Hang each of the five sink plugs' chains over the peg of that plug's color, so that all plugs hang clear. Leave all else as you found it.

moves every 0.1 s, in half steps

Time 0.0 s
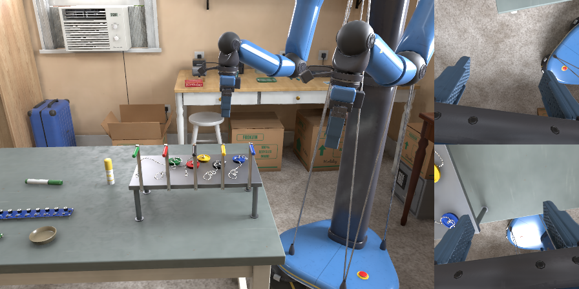C524 R503600540494600494498506600094e569568587 L566584441489599494529509595094e628553495

hold
R497496498499500502500 L503498499499500502500
R493490493500498504496 L507494497495500504500
R485480483498496511500 L515490491490500505500
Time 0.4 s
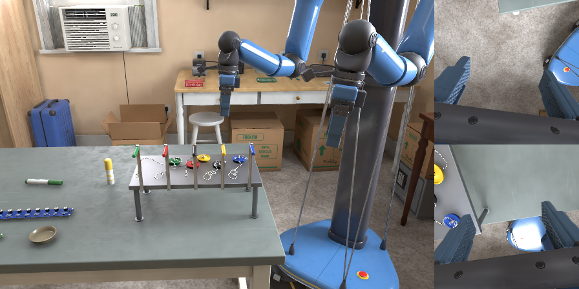C524 R502599539492599494497506600090e568568587 L566584441487599492529512595094e629553495

R477470473496492517495 L524486485485500509500
R467458462496490524500 L530480479479500515500
R460448455496490528496 L537476476475500517500
R457444453495488530500 L541474474474500519500
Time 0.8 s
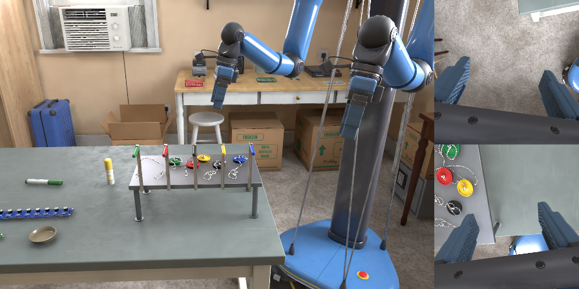C524 R494589531475596490488508599081e566567583 L573579436476594475526531591094e637559500

R455444452495486530495 L542474472473500520500
R454444449493488529500 L541474474471500519500
R455446452493488529495 L538474475472500518500
R455446452494488532500 L539474473472498518500
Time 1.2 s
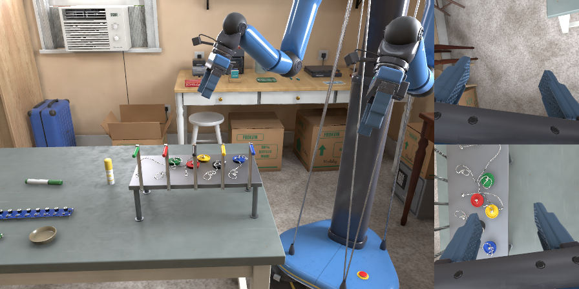C524 R484577520455588482477508597071e562565578 L582573430463582456520553583094e648564507

R455444452494488532496 L541474474472498518500
R455444452494486532500 L539476477475500517500
R455444452494486532495 L532478480477500516500
R456446450495488530500 L524484485482500512500
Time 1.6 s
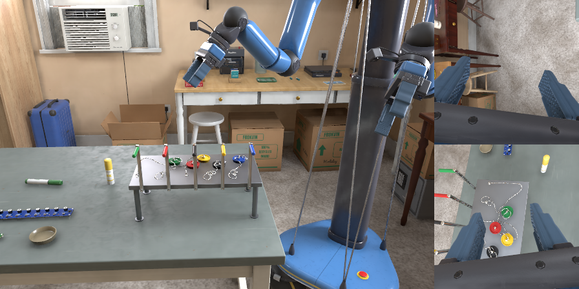C524 R474565509438574473466505594062e559563574 L590568425454568443512569571094e657567515

R455446452495488530497 L515490488488500507500
R457448456493488529500 L507494493493500503500
R463456462494490524500
R474468471495492518500
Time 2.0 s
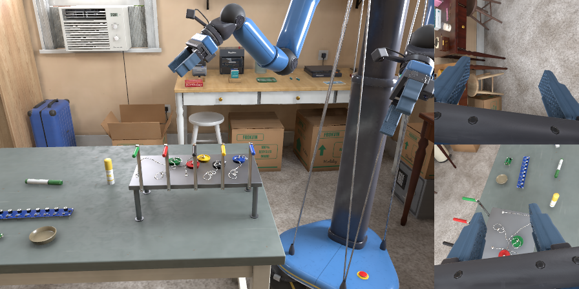C524 R466555500428560465458501591059e556561569 L592567424452564440511572569094e659568517

R485478483497496512500
R494486491498498506500
hold
R500500500
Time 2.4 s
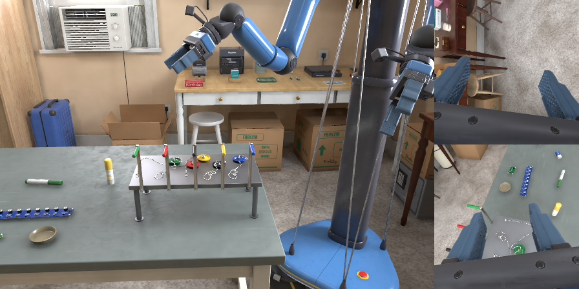C524 R464552498426556464456500590059e555560568 L592567424453564440511572569094e659568517

hold
hold
R500502500 L500502500
R500508500e502510501 L502508501e502510501
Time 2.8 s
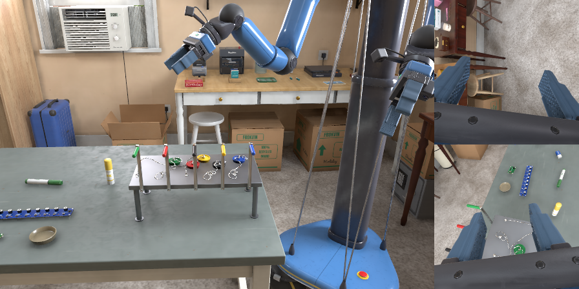C524 R464553498426556464456500590059e555560568 L592568424453564440511572569094e659568517

R502518501e502522501 L502518501e500520500
R502528501e500530500 L500528500e500530500
R500534500e500536500 L500536500e500536500
R498544499e502542501 L500544500e501540503
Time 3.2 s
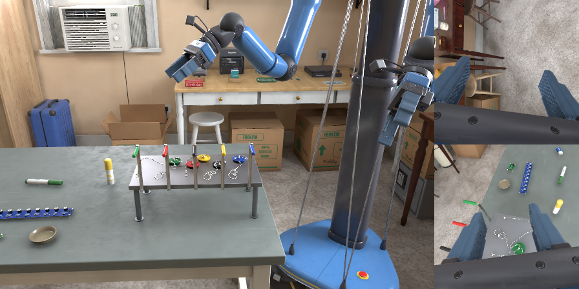C524 R464560498426556464456500590059e556566569 L592575424453564440511572569094e659574517

R500552500e504544505 L500550500e502542504
R500548500e504544505 L500548500e502542504
R500540500e502542501 L500542500e502542501
R500538500e500542500 L500538500e500542500
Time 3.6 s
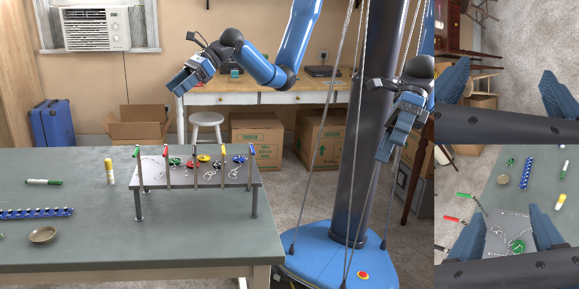C524 R464570498426556464456500590059e556576569 L592585424453564440511572569094e659583518

R502540501e502542501 L500538500e500542500
R500542500e502542501 L500540500e500542500
R500538500e500540500 L500538500e500540500
R499536502e500540500 L500538500e500540500
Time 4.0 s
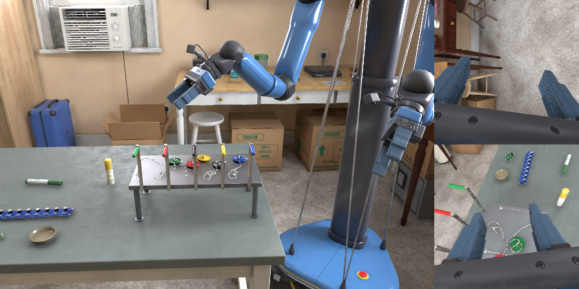C524 R464579498426556464456500590059e556585569 L592594424453564440511572569094e659592518

R500538500e500540500 L500540500e500540500
R500540500e500540500 L502538501e500540500
R500540500e502542501 L502540501e502540501
R502538501e502542501 L500540500e500540500
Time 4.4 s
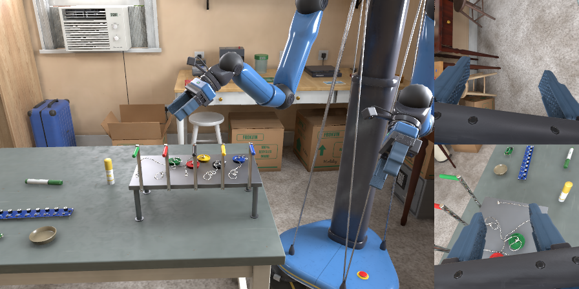C524 R464588498426556464456500590059e556594569 L592603424453564440511572569094e659601518

R502540501e502542501 L500540500e500540500
R500538500e500540500 L500536500e500540500
R500538500e500540500 L500538500e500540500
R500538500e500540500 L500538500e500540500
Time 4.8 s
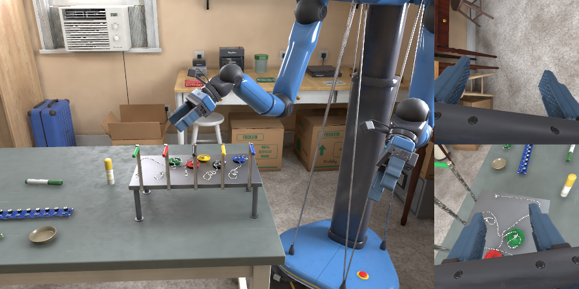C524 R464596498426556464456500590059e556602569 L592611424452564440511572569094e659610518

R500538500e500540500 L500538500e500540500
R500540500e502540501 L500538500e500540500
R500540500e502540501 L500540500e502540501
R500540500e502540501 L501540503e501540503
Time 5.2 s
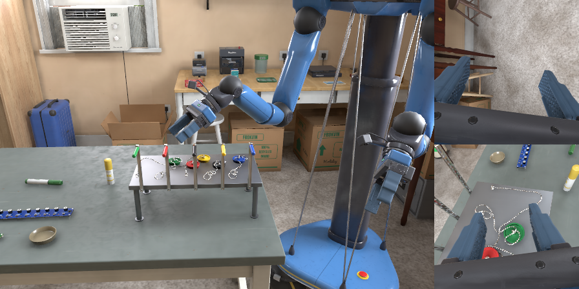C524 R464606498426556464456500590059e556611569 L592621424453564440511572569094e659618518

R500538500e500540500 L501540503e502540501
R500536500e500540500 L500536500e498540499
R500530500e498540499 L500532500e498540496
R500522500e498534496 L500522500e496536495
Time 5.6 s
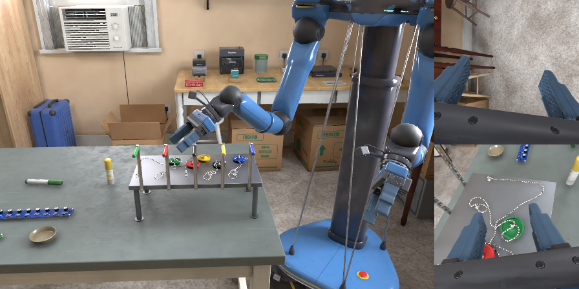C524 R464613498426556464456500590059e556620569 L592628424453564440511572569094e659627518

R502514501e498520499 L500514500e498522496
hold
hold
hold
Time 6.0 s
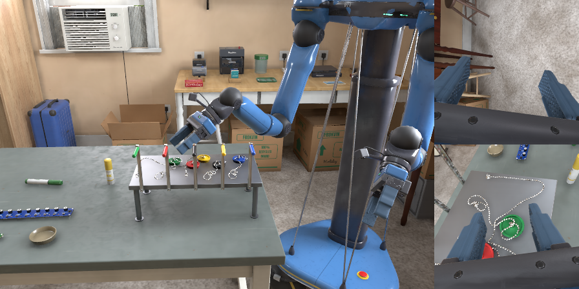C524 R464614498426556464456500590059e555622568 L592629424453564440511572569094e659630517

hold
R507500497
R514500493500498500500 L500500500
R530498486500496500500
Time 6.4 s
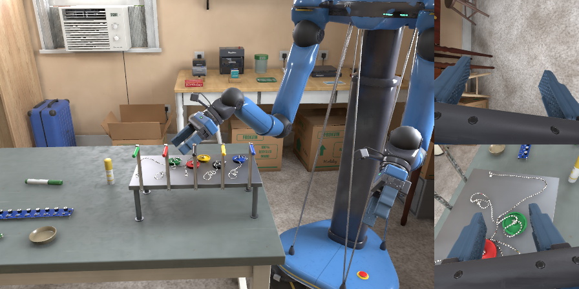C524 R466614497426556463455500589059e556623569 L592629424453564440511572569094e659630517

R545496479500494500500
R551496476500494500500
R549498477501494498500
R534500484
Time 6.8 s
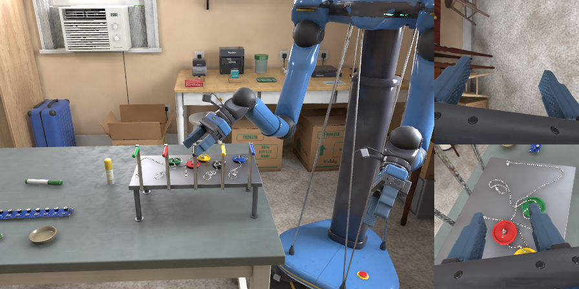C524 R477614492428557460452500587059e560624568 L592629424453564440511572569094e659630517

R521500490500498500500
R510500495500498500500
hold
hold
hold
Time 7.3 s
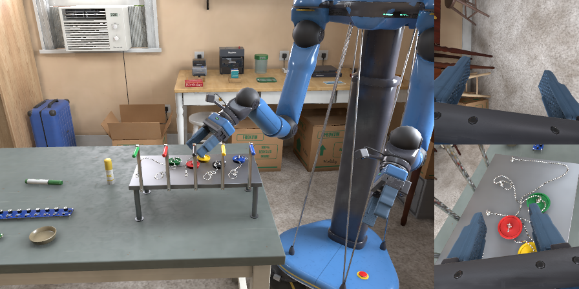C524 R479614491428557460451500587059e561624568 L592629424453564440511572569094e659630517

R496508500
R494520498
R491534496
R487540494
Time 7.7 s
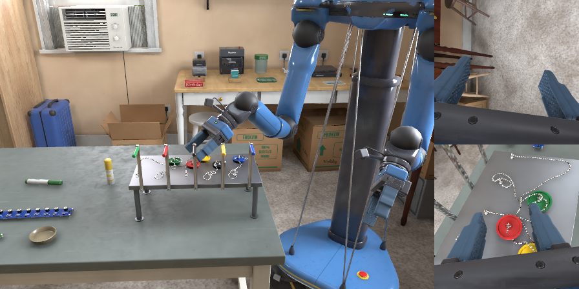C524 R477618490429557460451500587059e562624569 L592629424453564440511572569094e659630517

R488536497
R492526497
R497512498
hold
